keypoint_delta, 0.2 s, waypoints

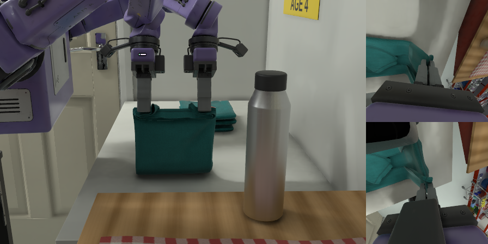R -88 240 883, 0 93 -36, 1 -36 -93, 8. L 47 241 890, 0 94 -35, 1 -35 -94, 8. Base. Camera 425, 0 30 95, 100 0 0

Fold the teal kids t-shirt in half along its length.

R498500509501502506501499498 L497499507502500502502500502 B500500500
